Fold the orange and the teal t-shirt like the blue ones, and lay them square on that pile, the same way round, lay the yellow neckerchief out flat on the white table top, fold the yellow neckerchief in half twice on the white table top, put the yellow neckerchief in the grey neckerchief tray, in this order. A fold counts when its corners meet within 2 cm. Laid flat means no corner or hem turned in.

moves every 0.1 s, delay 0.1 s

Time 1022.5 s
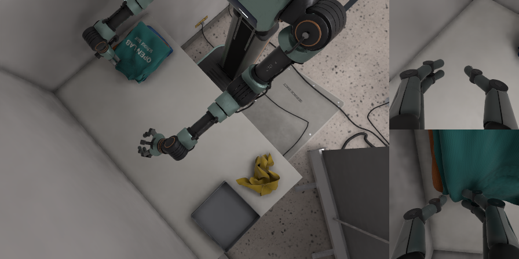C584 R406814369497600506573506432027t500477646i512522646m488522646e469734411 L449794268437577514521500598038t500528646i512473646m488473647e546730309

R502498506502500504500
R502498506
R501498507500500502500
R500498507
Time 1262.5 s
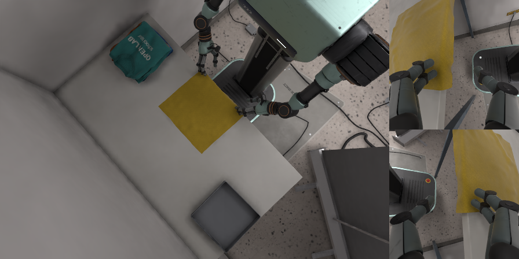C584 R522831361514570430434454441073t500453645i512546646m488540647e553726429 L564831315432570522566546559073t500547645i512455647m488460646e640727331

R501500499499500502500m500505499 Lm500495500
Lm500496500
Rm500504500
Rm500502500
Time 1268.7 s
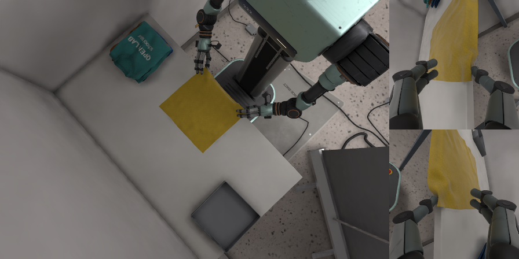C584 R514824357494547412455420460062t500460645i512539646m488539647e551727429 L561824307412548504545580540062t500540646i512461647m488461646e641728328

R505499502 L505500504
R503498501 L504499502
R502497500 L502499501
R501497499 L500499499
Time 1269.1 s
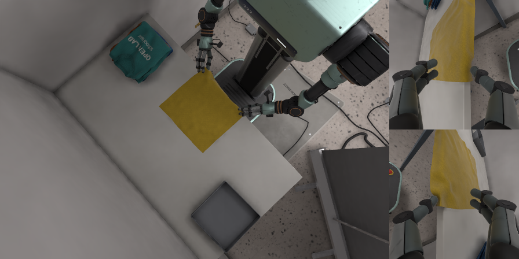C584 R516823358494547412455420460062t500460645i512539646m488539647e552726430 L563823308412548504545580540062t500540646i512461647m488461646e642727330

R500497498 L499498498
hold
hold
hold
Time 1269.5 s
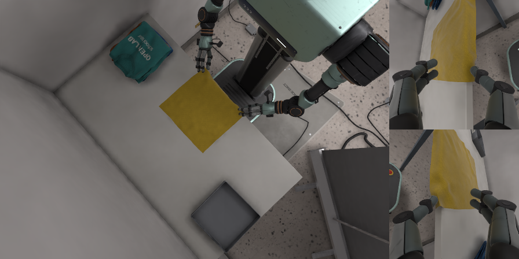C584 R516822358494547412455420460062t500460645i512539646m488539647e553725431 L562822308412548504545580540062t500540646i512461647m488461646e643726330

R501500498
hold
hold
hold
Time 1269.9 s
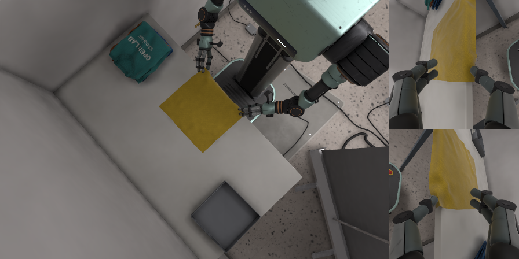C584 R516822358494547412455420460062t500460645i512539646m488539647e553725431 L562822308412548504545580540062t500540646i512461647m488461646e643726330

hold
Rt500499500i500501500m500501500 Lt500501500i500499500
R501501498501500499500t500493500i500507500m500507500 L500502500501500499500t500507500i500493500m500493501
R501501498503500498500 L499502500502500498500
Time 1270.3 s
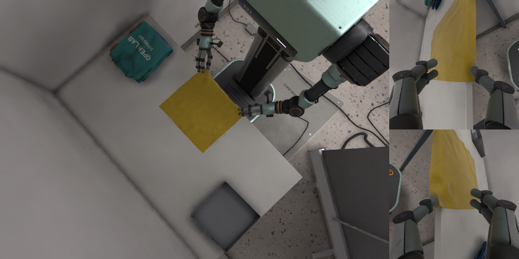C584 R516822358494547412455420460063t500459645i512539646m488539647e553725431 L562822308412548504545580540063t500540646i512460647m488461646e643726330

R501501497505500495500 L498503500505500496500
R500501497506500493500 L497503500507500494500m500497500
R500502497507500492500 L497503500507500492500
R500503496508500492500 L497503500507500492500
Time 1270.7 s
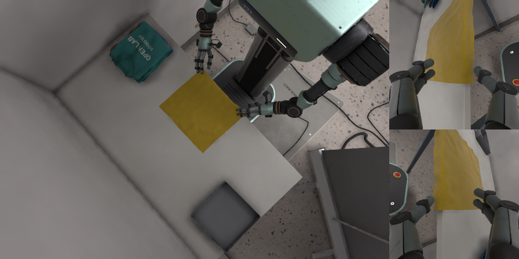C584 R516822358498553416449427455075t500453645i512545646m488545647e554724431 L561822308416553507550573546076t500547646i512454647m488454647e643726331

R501502496508500492500 L497504500507500492500
R501502496507500492500 L497504500507500492500
R501502497507500492500 L497504500507500492500
R500503496507500492500 L498504500508500492500
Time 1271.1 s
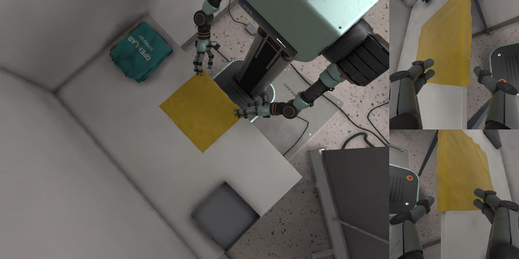C584 R516823357504562422441438448076t500453645i512545646m488546647e554724432 L560823309422562513558562553076t500547646i512454647m488454647e643725331

R500503496507499492500 L498504499508500492500
R500503496508499491500 L498505499508500491500
R500502497508500492500 L499505499507501492500
R500503497507500492500 L499505499507500492500
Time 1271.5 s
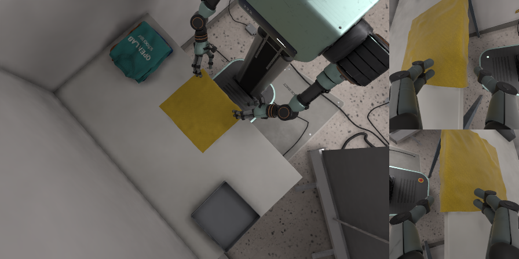C584 R516824356513569429435451441076t500453645i512545646m488546647e552725431 L559824309430569520565549559076t500547646i512454647m488454647e642726331

R500506497505500494500 L499508498505500495500
R499510497 L499511498503500498500
R500512498501500499500 L499513499
R500512498 L499513499
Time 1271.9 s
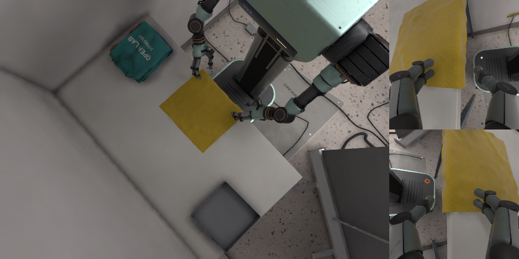C584 R516827356517572433432459439076t500453645i512545646m488546647e550727428 L558827309434571524567541561076t500547646i512454647m488454647e639728329

R500510498 L500511499
R501507499 L501508499
R501505498 L501507500
R501504499 L501507500
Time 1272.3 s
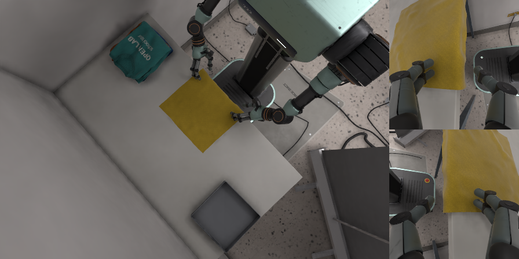C584 R515830356517572433432459439076t500453645i512545646m488546647e549729426 L558830308434571524567541562076t500547646i512454647m488454647e637730327

R501503499 L501505499
R501503499 L501504499
hold
hold
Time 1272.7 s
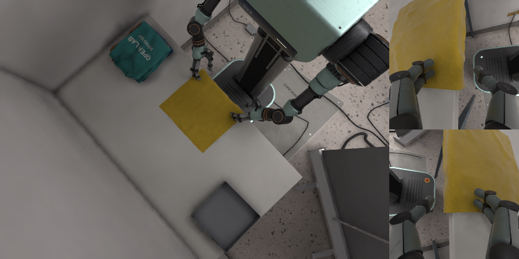C584 R515832356517572433432459439076t500453645i512545646m488546646e548729425 L558832308434571524567541561076t500547646i512454647m488454647e636731326

hold
R501502499 L501503500
hold
R502502500 L502503500
R503502501 L503503501m500501500
R504501503 L505503503m500502499
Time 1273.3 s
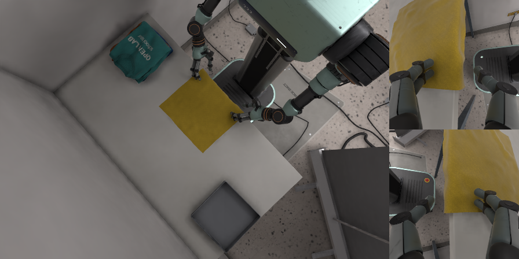C584 R515832356517572433432459439076t500453645i512545646m488547646e548729425 L558832309434571524567541561076t500547646i512454647m488453647e636731326

R505501504m500497500 L506503504
R506501505 L507502504
R506501505m500496500 L507502504m500503500
R506501504m500495500 L507502504m500503500
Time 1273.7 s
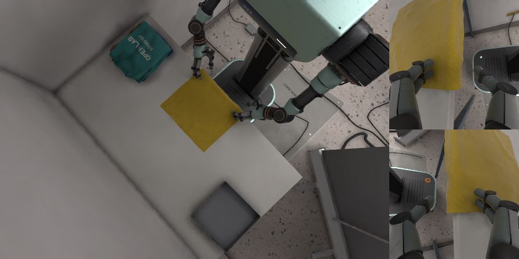C584 R517832358517572433432459439077t500453645i512545646m488549646e549729426 L560832310434571524567541561076t500547646i512454647m488453646e637730327

R505501503 L505502503
R503499501 L503501501
R501496500m500494500 L501498500m500503501
R500493498m500495500 L500495499m500501501
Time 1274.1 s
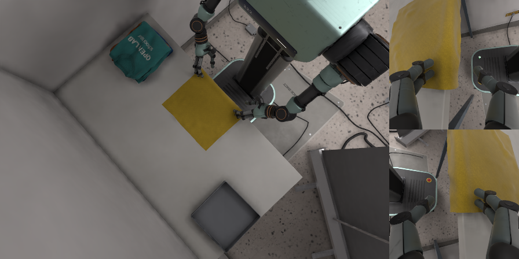C584 R518832359517572433432459439076t500453645i512545646m488547646e550728428 L562832311434571524567541561076t500547646i512454647m488454646e638729328

R501491498m500500501 L500493499m500499501
R501494498m500502500 L501496499
Rm500503500 Lm500499500
hold
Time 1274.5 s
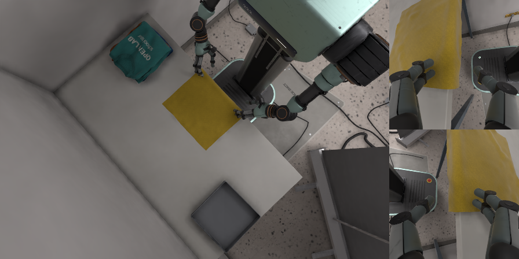C584 R518829359517572433432459439075t500453645i512545646m488544647e551726429 L562829311434572524567541561076t500547646i512454647m488455647e640728329

hold
hold
L501502500
hold
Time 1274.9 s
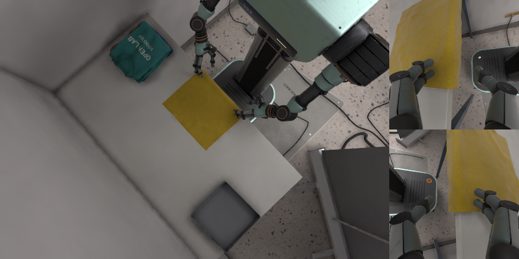C584 R518829359517572433432459439076t500453645i512545646m488546646e551726429 L562829311434572524567541561076t500547646i512454647m488454647e640728329

hold
hold
hold
hold
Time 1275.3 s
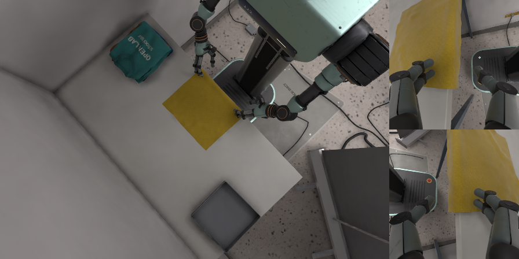C584 R518829359517572433432459439076t500453645i512545646m488546646e551726429 L562829311434571524567541561076t500547646i512454647m488454647e640728329

hold
R501501499499500501500t500492500i500509500m500508500 L501502499499500501500t500509500i500491500m500491500
R501501499498500503500t500490500i500511500m500510500 L501503499498500502500t500510500i500490500m500490500
R501502500495500505500 L502504499495500505500
R501503500493500507500m500505500 L503504498493500508500
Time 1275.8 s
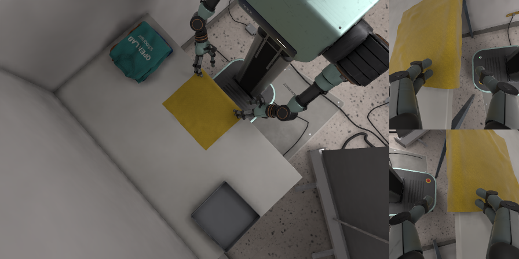C584 R518829359516571432433457440087t500447645i512551646m488551647e551726429 L562829311434571523567543561088t500553646i512448647m488449647e640728329

R501504500492500509500 L504505498493500509500
R501504500493500509500 L503506498493500509500
R500505500493500509500 L503507498492500509500
R499505500492500509500 L503507498492500509500
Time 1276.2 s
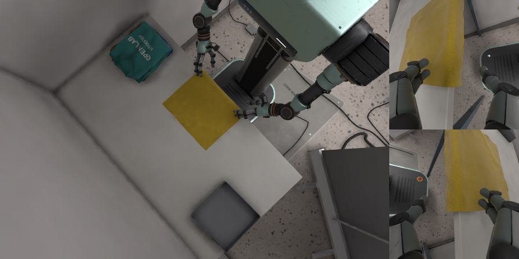C584 R518830360508565425438444445096t500443645i512556646m488556647e551726429 L563830311426565516561556556095t500557646i512444647m488445647e640728329

R499507499492500509500 L503509497492500508500
R499509499492500509500 L502512496492500509500
R498509498492500509500 L501513496492501509500
R498508498493500509500 L500512495492500508500
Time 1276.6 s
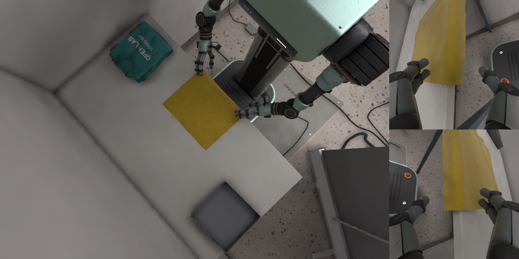C584 R517832360501557418446431452096t500443645i512556646m488556647e549728426 L563832310418557509553569549095t500557646i512444647m488445647e638730326

R495506495494500507500 L497509494494500507500
R493503492496500505500 L494506493496500505500
R491502490497500503500 L491504491497500503500
R491501490499500502500 L490503490
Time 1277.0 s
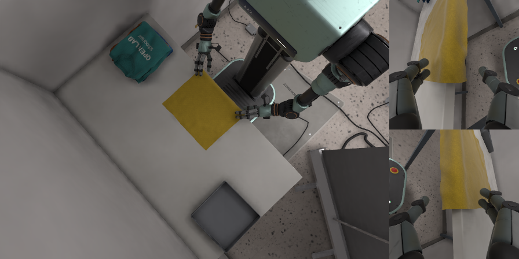C584 R515835358495549413453422459096t500443645i512556646m488556647e545732422 L562835307413549504546578542095t500557646i512444647m488445647e633733321

R490501489 L489503489499500501500
R491500489500499501500 L490503490
R490500489 L490502490
R490500490500500500500 L490501490
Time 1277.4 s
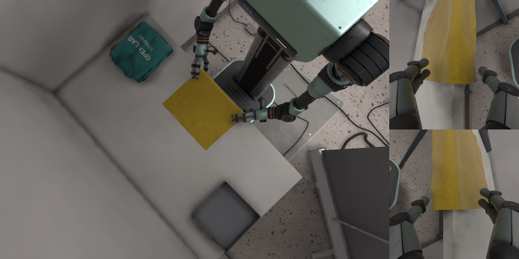C584 R511835354494548412455420460096t500443645i512556646m488556647e543733419 L557835303412547503544580541095t500557646i512444647m488445647e629735319

R492500492 L492502492
R496499494 L496502495
R499496497 L499498497
R501493499 L501495499
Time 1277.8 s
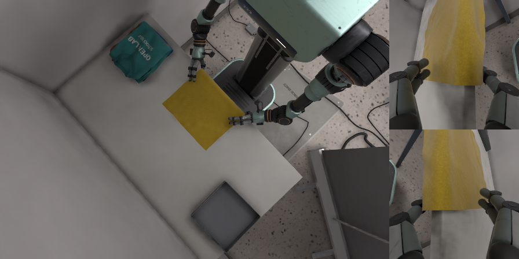C584 R507835351494548412455420460096t500443645i512556646m488556647e541734418 L554835300412547503544580541095t500557646i512444647m488445647e628736318

R503494501 L504496502
R506496503 L506498505
R508497505 L507499506
R508496505 L507498506
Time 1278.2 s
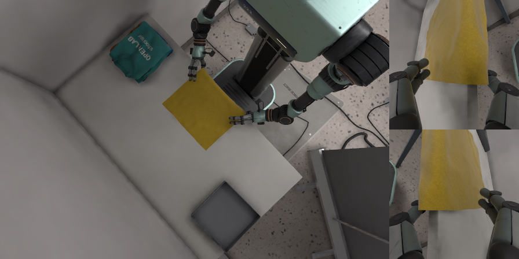C584 R508832352494548412455420460096t500443645i512556646m488556647e543733420 L555833301412547503545580541095t500557646i512444647m488445647e631734320

R507496505 L508497506
R507495505 L508496506
R507493505 L508494506
R507492504 L506493505
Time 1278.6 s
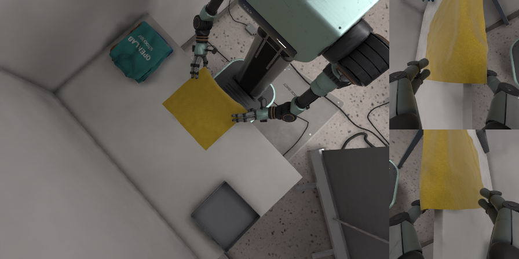C584 R511830354494548412455420460096t500443645i512556646m488556647e546731423 L558831304412547503545580541095t500557646i512444647m488445647e634732323

R506491503 L506493504
R505491503 L505493503
R505491502 L505492502
R504490501 L504491502
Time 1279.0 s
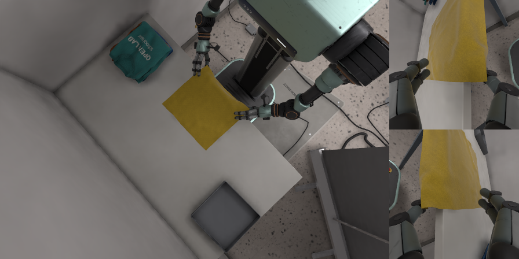C584 R513827356494548412455420460096t500443645i512556646m488556647e549728427 L560827305412547503545580540095t500557646i512444647m488445647e638730326

R503491501 L502491501
R501492500 L502492501
R501495499 L501496500
hold
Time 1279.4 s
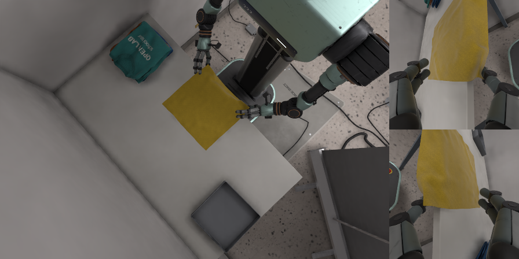C584 R514823357494548412455420460096t500443645i512556646m488556647e552726430 L561823306412547503545580540095t500557646i512444647m488445647e642727329

hold
hold
hold
R502501499t500508500i500495500m500496500 L501503500t500495500i500503500m500503500
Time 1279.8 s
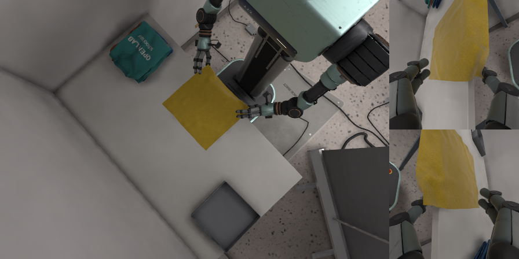C584 R514822357494548412455420460096t500443645i512556646m488556647e552726430 L561822306412547503545580541095t500557646i512444647m488445647e642727329

R502502500t500509500i500494500m500495500 L502504501t500494500i500504500m500504500
R503503501t500507500i500494500 L502504501
Rt500502500i500494500m500495500 L502504501i500504500m500504500
R502502500t500499500i500494500m500495500 L503504501i500504500m500504500
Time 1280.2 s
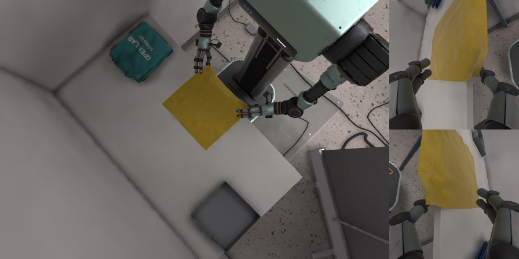C584 R515823358494548412455420460083t500451645i512551646m488551647e552726430 L562823307412547503544580541087t500552646i512448647m488448647e642727329

R502502500i500494500m500495500 Li500504500m500504500
R502503501t500502500i500494500m500495500 L503504500t500498500i500504500m500504500
R502503501t500503500i500494500m500495500 L503504501t500497500i500504500m500504500
R502503500t500504500i500494500m500495500 L502504501t500497500i500505500m500504500
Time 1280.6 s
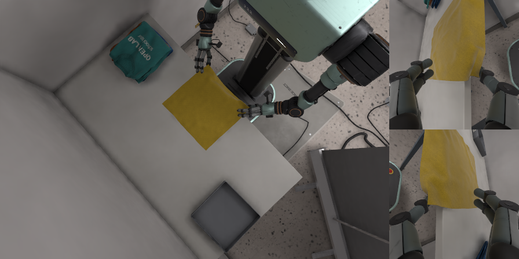C584 R515823359494547412455420460077t500450645i512544646m488546647e552726430 L563824307412547503544580541081t500550646i512452647m488452647e642727329

R503502500t500504500i500495500m500495500 L502503501t500497500i500505500m500505500
R503502500t500504500i500495500m500495500 L502503501t500497500i500505500m500505500
R503502501t500504500i500495500m500495500 L503504501t500497500i500505500m500505500
R502502500t500505500i500495500m500495500 L503504501t500497500i500505500m500505500
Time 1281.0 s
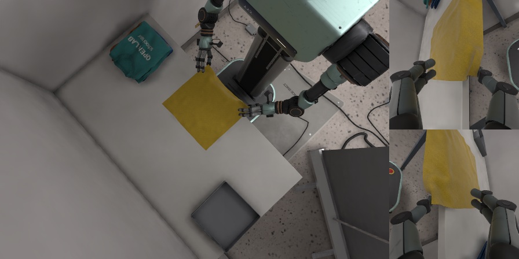C584 R516824359494547412455420460067t500455645i512538646m488540647e552726430 L563824308412547503544580540073t500547646i512457647m488457647e642727329

R502502501t500505500i500495500m500495500 L502504500t500497500i500505500m500505500
R502503501t500505500i500495500m500495500 L502504501t500497500i500505500m500505500
R502503501t500505500i500495500m500495500 L502504501t500496500i500505500m500505500
R502502500t500505500i500496500m500495500 L502504501t500495500i500505500m500505500
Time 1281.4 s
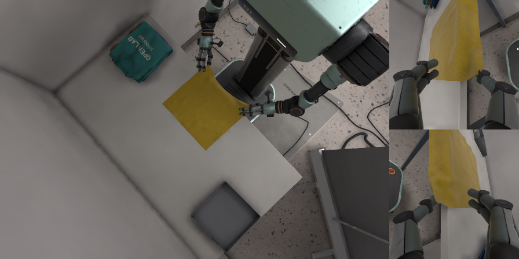C584 R517825360494548412455420460056t500460645i512533646m488535647e552726430 L564825309412547503544580541064t500544646i512463647m488463647e642727329

R502502500t500505500i500496500m500495500 L502504500i500505500m500505500
R503502500t500505500i500496500m500495500 L502504501t500495500i500505500m500505500
R503502500t500505500i500496500m500495500 L503504501t500495500i500505500m500505500
R503503500t500505500i500496500m500495500 L502504501t500495500i500505500m500505500
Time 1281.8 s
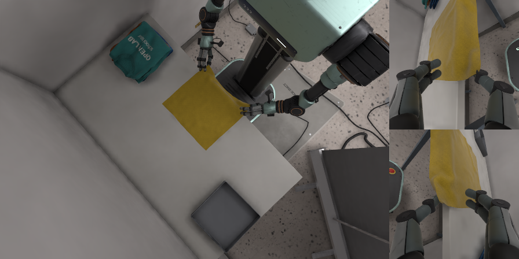C584 R517826361494547412455420460046t500466645i512528646m488530647e552726429 L565826309412547503544580541053t500539646i512468647m488468647e641727328

R502503500t500505500i500496500m500495500 L502504500t500495500i500506500m500506500
R502503500t500505500i500496500m500495500 L502505501t500495500i500506500m500506500
R502503500t500505500i500496500m500495500 L502505501t500494500i500506500m500506500
R502504500t500505500i500496500m500495500 L502505501t500494500i500506500m500506500
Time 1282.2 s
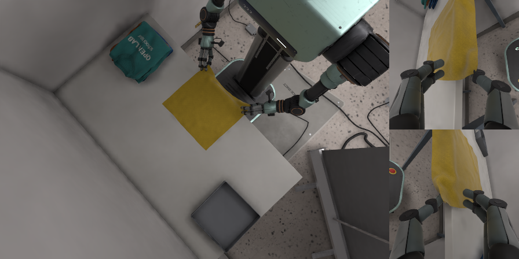C584 R518827361494547412455420460035t500472645i512524646m488524647e552726429 L565827310412547503544580540041t500533646i512474647m488474647e641728328

R502504500t500505500i500496500m500495500 L502504500t500494500i500506500m500506500
R502503500t500505500i500496500m500495500 L502505500t500494500i500506500m500506500
R502503500t500505500i500496500m500495500 L502505500t500494500i500506500m500506500
R502503500t500505500i500496500m500495500 L502505501t500494500i500506500m500506500
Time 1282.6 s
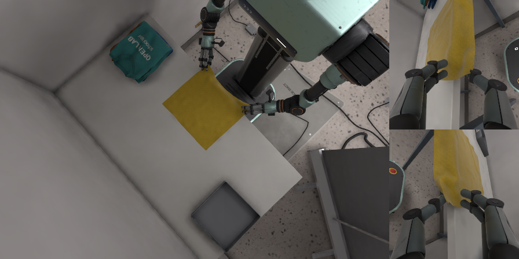C584 R518828362494547412455420460024t500478645i512519646m488519647e551727428 L566828310412547503544580540028t500526646i512481647m488481647e641728328

R502503500t500505500i500496500m500495500 L502505501t500494500i500506500m500506500
R502503500t500505500i500496500m500495500 L502505501t500494500i500506500m500506500
R502503500t500505500i500496500m500495500 L502505501t500494500i500506500m500506500
R502503500t500505500i500496500m500495500 L502505501t500494500i500506500m500506500
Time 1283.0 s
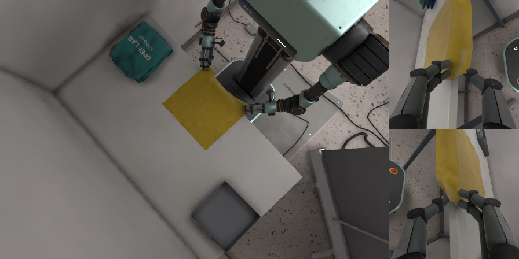C584 R519829362494547412455420460014t500483645i512515646m488513647e551727428 L567829311412547503544580541014t500519646i512488647m488488647e640729327

R502503500t500505500i500496500m500495500 L501505501t500494500i500506500m500506500
R502503500t500505500i500496500m500495500 L502504501t500494500i500506500m500506500
R502503500t500505500i500496500m500495500 L502504501t500494499i500506499m500506499
R502503500t500505500i500496500m500494500 L502504500t500494499i500506499m500506499
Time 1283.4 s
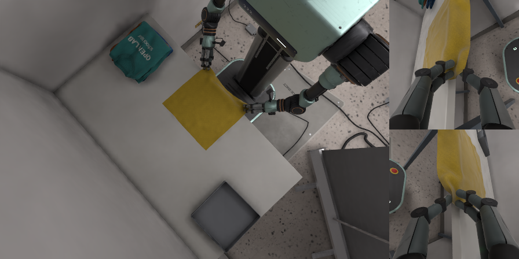C584 R520830363494547412455420460003t500489645i512511646m488508647e550728427 L567830312412547503544580541001t500512646i512494647m488494647e639729327

R502502500t500505500i500496500m500494500 Lt500494500i500505500m500505500
Rt500505500i500496500m500494499 Li500504500m500504500
Rt500506500i500495500m500495499 Lt500496499
Rt500502499i500494500 Lt500487494i500511495m500512495
Ri500493499 Lt500476486i500520489m500520489
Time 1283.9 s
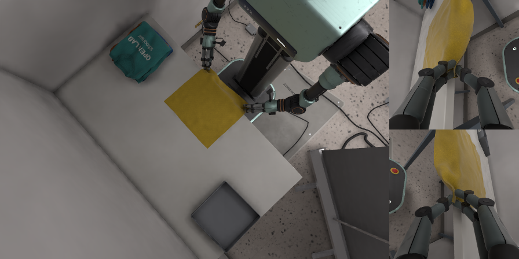C584 R520830363494547412455420460000t500492647i512509648m488505648e550728427 L567830312412547503544580541000t500509647i512497648m488496648e639729327

Ri500492498 Lt500469480i500525485m500526485
Rt500515493i500490495m500489495 Lm500525485
Rt500526486i500483490m500481489
Rt500534479i500477486m500475485
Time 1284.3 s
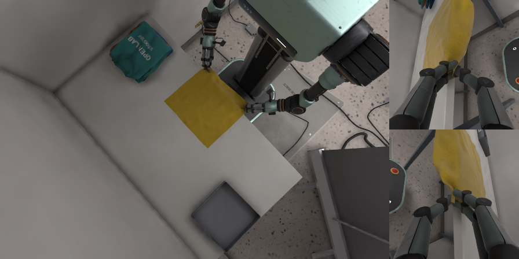C584 R520830363494548412455420460000t500492646i512505648m488503648e550728427 L567830312412547503544580541000t500507646i512500647m488499647e639729327

Rt500531480
Rm500477486
Rt500529481
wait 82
R500499498 L500501499
R500497498 L500499499501500500500
R499494499501500499500 L499495498501501499500
